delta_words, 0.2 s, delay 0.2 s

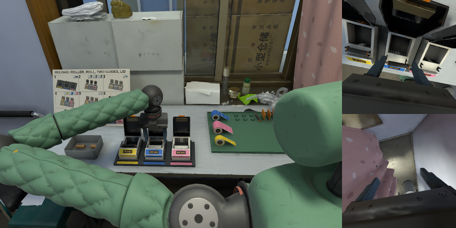R 843 448 921, 0 100 0, 100 0 -6, 110. L -91 634 763, 0 100 1, 100 0 -5, 69. Base. Camera 726, -2 56 83, 100 4 0

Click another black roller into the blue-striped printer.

R right 1 down 1 L left 6 down 6 near 2 tipaway 0 close 10 B500500500
